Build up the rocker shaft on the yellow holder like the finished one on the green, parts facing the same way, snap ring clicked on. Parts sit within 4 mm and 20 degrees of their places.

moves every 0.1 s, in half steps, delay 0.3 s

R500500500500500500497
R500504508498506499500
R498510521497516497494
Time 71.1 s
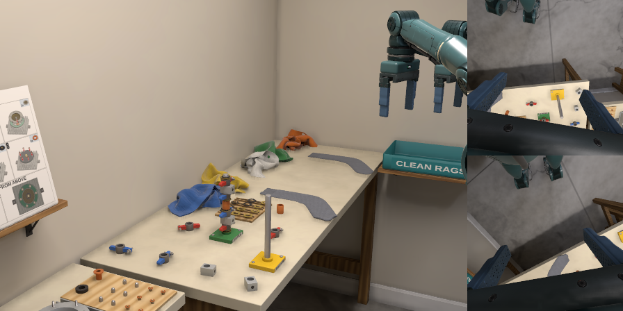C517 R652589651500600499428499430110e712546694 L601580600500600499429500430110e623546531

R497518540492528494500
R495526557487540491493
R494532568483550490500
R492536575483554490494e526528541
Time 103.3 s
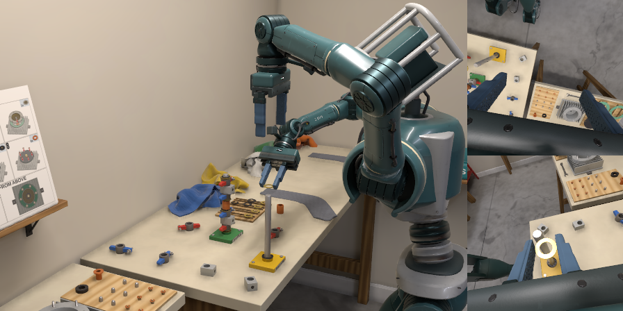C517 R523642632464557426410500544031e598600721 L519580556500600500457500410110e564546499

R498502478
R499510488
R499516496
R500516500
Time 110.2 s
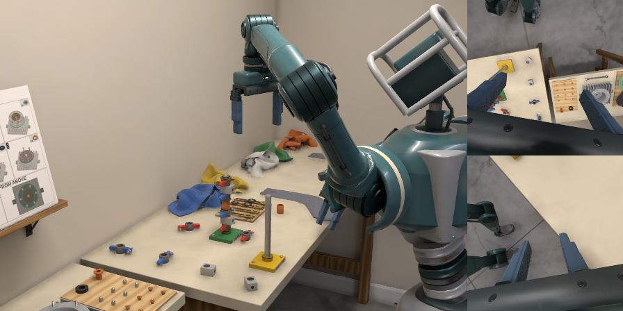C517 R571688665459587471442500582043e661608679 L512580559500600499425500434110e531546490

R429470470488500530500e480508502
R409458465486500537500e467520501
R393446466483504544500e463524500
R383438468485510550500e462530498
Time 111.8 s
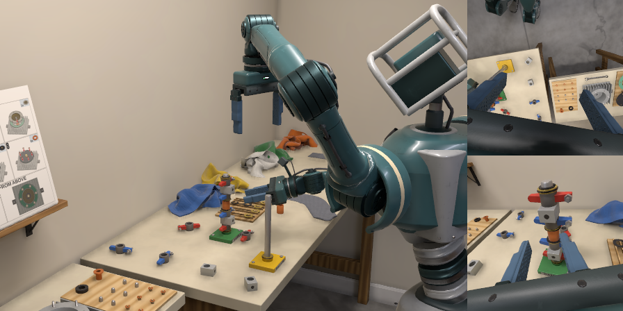C517 R507667669407531518518494598043e630635671 L512580559500600499425500434110e531546490

R509554487487512475500e482522480
R509542487490508480500e487518485
R506524492494504487500e493510491
R503510495
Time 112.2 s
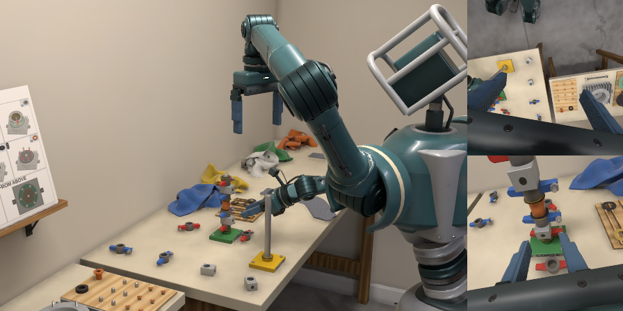C517 R508680668419552527532499595043e625641666 L512580559500600499425500434110e531546490

hold
hold
R499508502500500500511
R497516505500502500523
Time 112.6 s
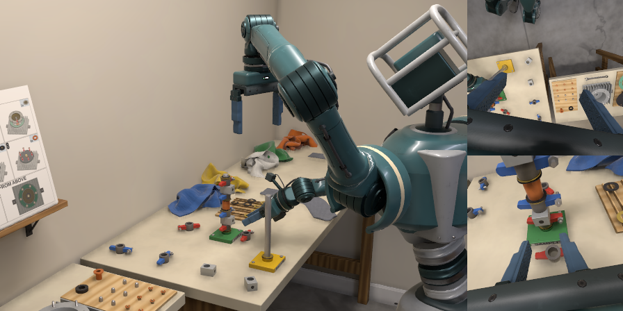C517 R509683667423557527533500594043e624643665 L512580559500600499425500434110e531546490

R496520507
R493518506500502500522
R495520505500504500500
R495520505500504500513
R496520507
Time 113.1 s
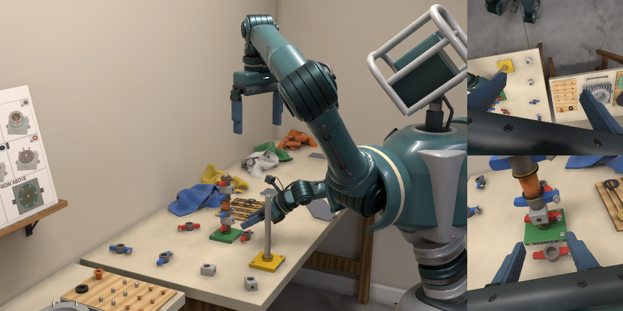C517 R508686668423557528534500594070e623644663 L512580559500600499425500434110e531546490

R495522505
R499526502
R498528501
R500526500
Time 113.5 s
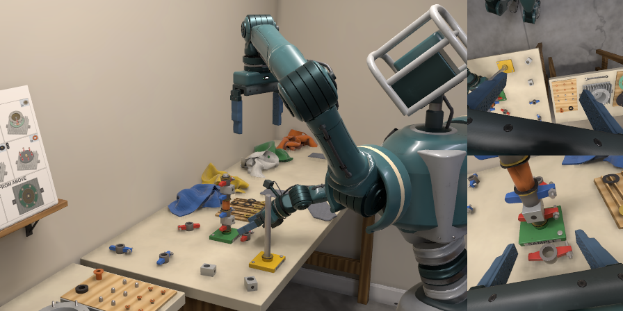C517 R507691669424558530536500593088e622646661 L512580559500600499425500434110e531546490

R500522500500502500500
R500512500
R500504500
hold
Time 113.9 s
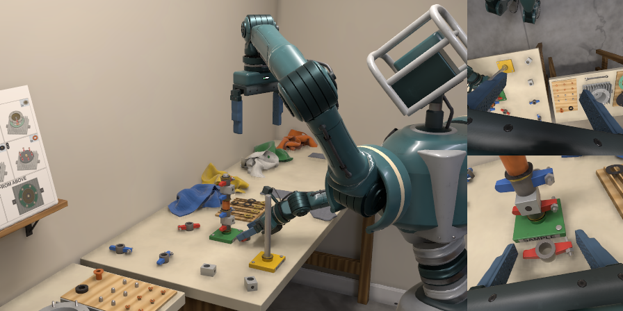C517 R507696670424558530536500593088e621648659 L512580559500600499425500434110e531546490

R500500500500500500482
hold
R500500500
hold
hold
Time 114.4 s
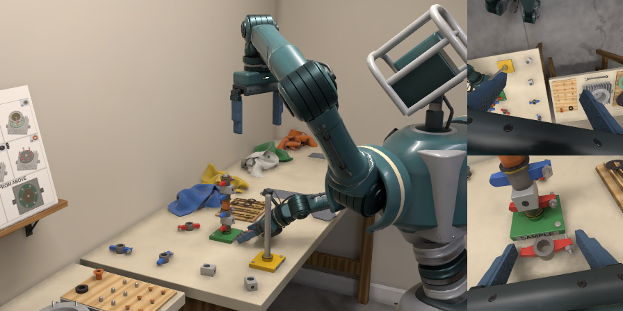C517 R507697670424557530537500593083e621648659 L512580559500600499425500434110e531546490

hold
R500498500
R500486500
R500472500
R500456500
R500448500
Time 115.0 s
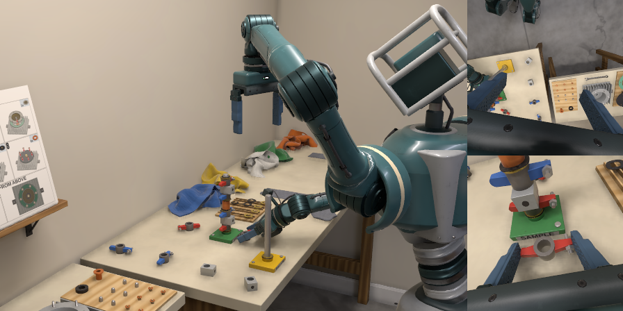C517 R507697670424558530537500593075e621648659 L512580559500600499425500434110e531546490

R500454500
R500468500
R500484500
hold
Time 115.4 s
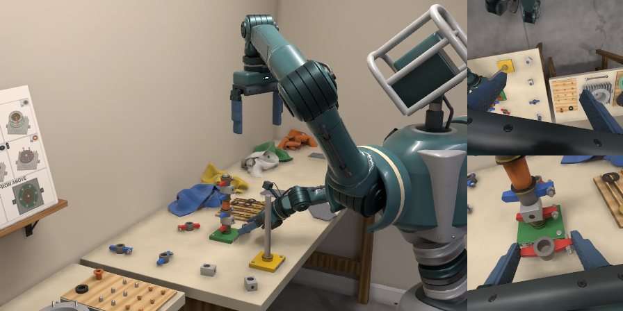C517 R507688670424558530537500593075e622644663 L512580559500600499425500434110e531546490

hold
hold
R503480497
R505458495
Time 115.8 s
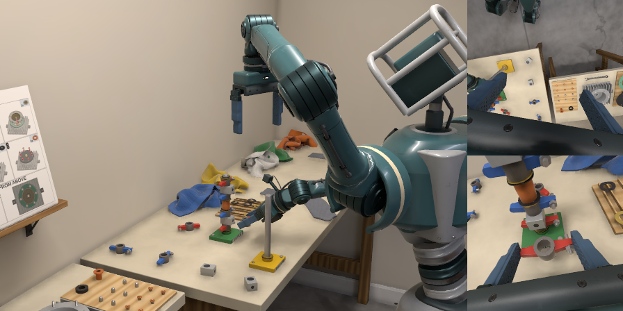C517 R507685670424558530537500593075e622643663 L512580559500600499425500434110e531546490

R506426490500502500500
R508406485
R510390483500504500500
R512386482500504500500
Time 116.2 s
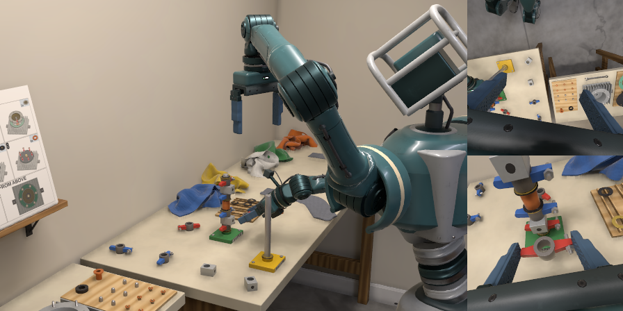C517 R507677669424557531537500593075e622640665 L512580559500600499425500434110e531546490

R518388468500504500500
R529396455500504500500e494466510
R541418432500506500500
R550442418500506500500
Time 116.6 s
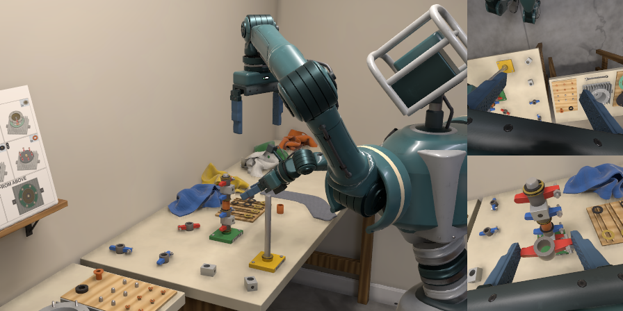C517 R510654664425557533540500592075e622630670 L512580559500600499425500434110e531546490

R556468405500506500500
R558488403500506500500
R555502406
R551506415498504501500
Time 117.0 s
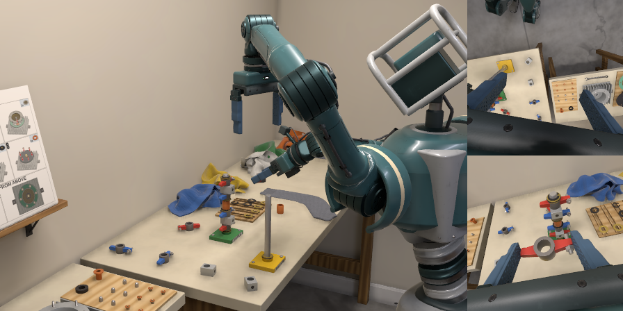C517 R520640648426557536544500590075e620627670 L512580559500600499425500434110e531546490

R538504435498504501500
R524504458
R511504480
R504502493
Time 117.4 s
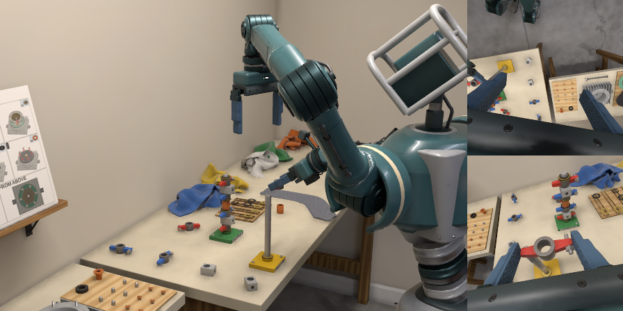C517 R531640631427557538546500589075e615629667 L512580559500600499425500434110e531546490

hold
hold
R485502498
R470502498
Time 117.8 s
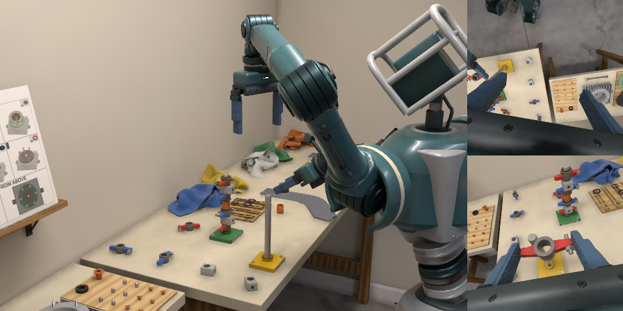C517 R532640628427557538547500588075e614629666 L512580559500600499425500434110e531546489

R459504495
R457504495
R463504496
R474502497
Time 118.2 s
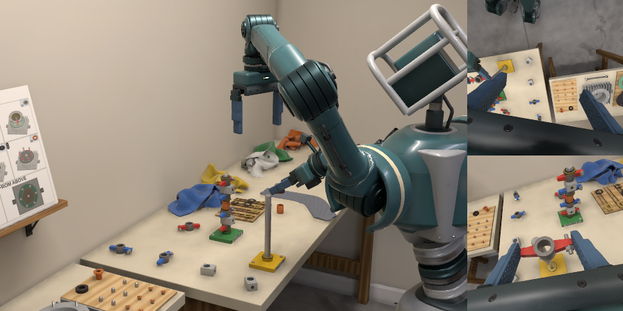C517 R527641628428557538547500588075e611629664 L512580559500600499425500434110e531546489

R487506497500500500500
R496508499
R500512500
R501510502
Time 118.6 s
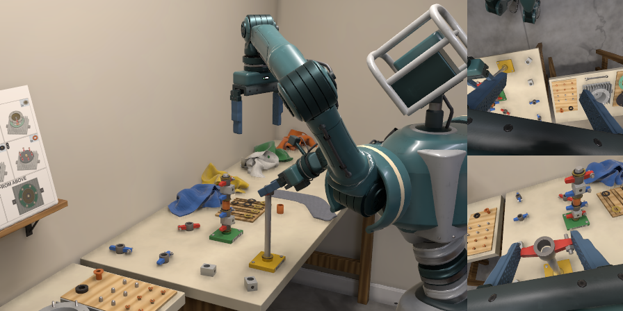C517 R521642627428557538547500588075e607629662 L512580559500600499425500434110e531546489

hold
R500502500
hold
R500500500
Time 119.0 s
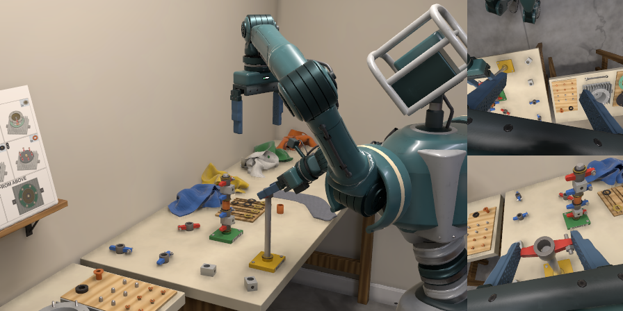C517 R521644627428557538547500588075e608629662 L512580559500600499425500434110e531546489

R500502500
R500516500
R500532500
R500552500
R500566500
R500576500
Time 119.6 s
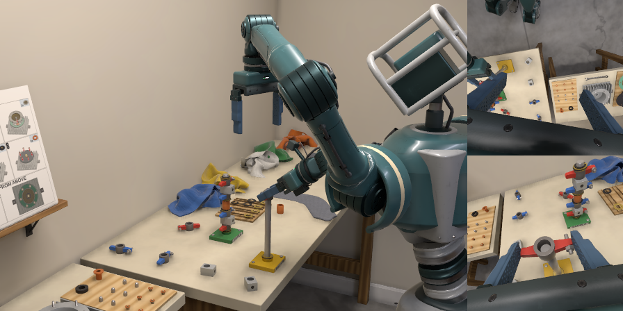C517 R521648627428557538547500588075e609631662 L512580559500600499425500434110e531546489

R500576500e516540489
R500578500e517542487
R498578501
R498576501
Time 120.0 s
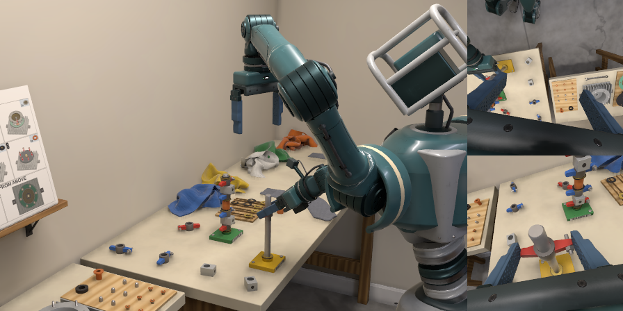C517 R521663627428557538547500588075e612638660 L512580559500600499425500434110e531546489

R500576500
R500570500
R500560500
R500546500
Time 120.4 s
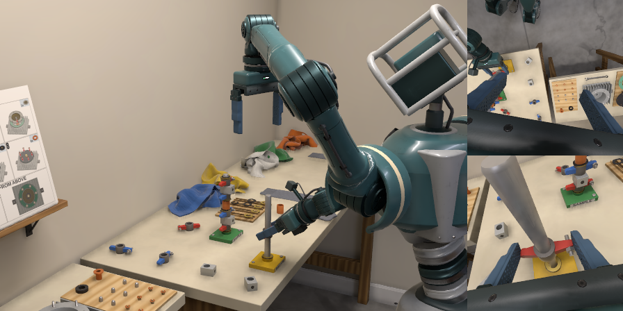C517 R521679627428557538547500588075e615646658 L512580559500600499425500434110e531546490

R500532500500500500511
R500514500
hold
hold
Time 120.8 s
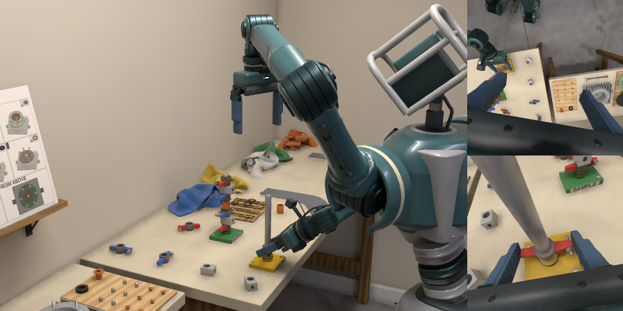C517 R521690627427557538547500588078e617650655 L512580559500600499425500434110e531546490

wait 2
R511492495
R521482488
R534474482
R540470478
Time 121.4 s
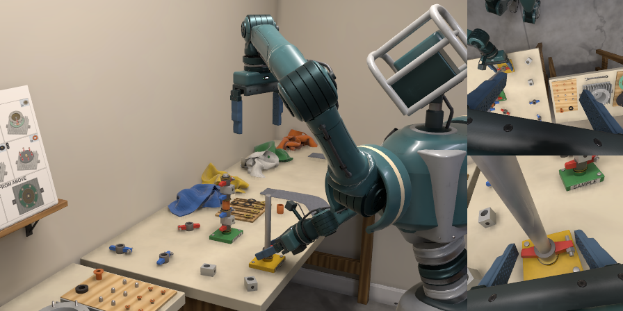C517 R521690627427557538547500588086e617650656 L512580559500600499425500434110e531546489

R534474482
R522482490
R511492495
hold
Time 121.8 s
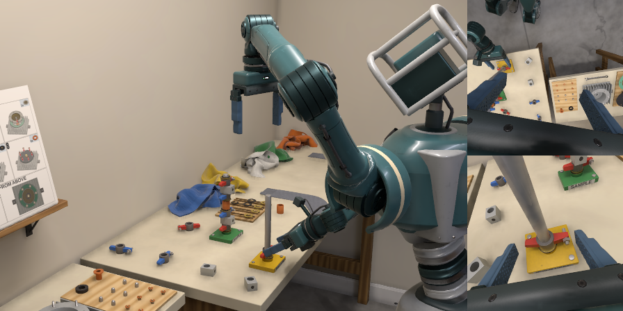C517 R529684623427557538546500589086e619650657 L512580559500600499425500434110e531546489

hold
hold
B500501500
B498506501
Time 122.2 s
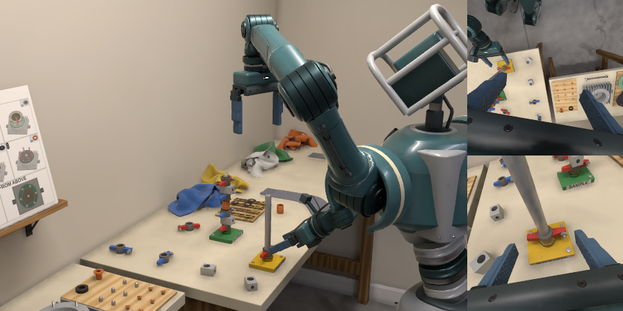C517 R531683622427557538547500588086e620650658 L512580559500600499425500434110e531546489

B494514501
B491521501
B489527501
B487531502
B486533502
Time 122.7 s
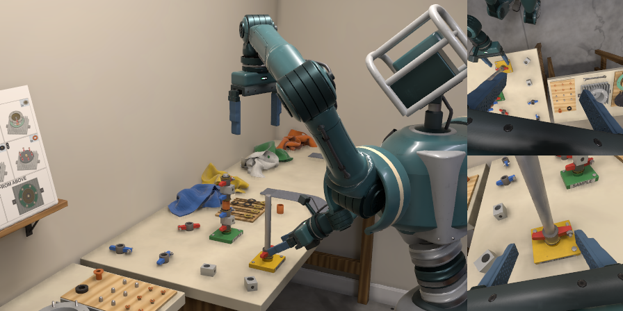C517 R528683617427557538546500589086e617650653 L510580554500600499425500434110e529546485

B486534502
B486533502
B487531502
B489527502
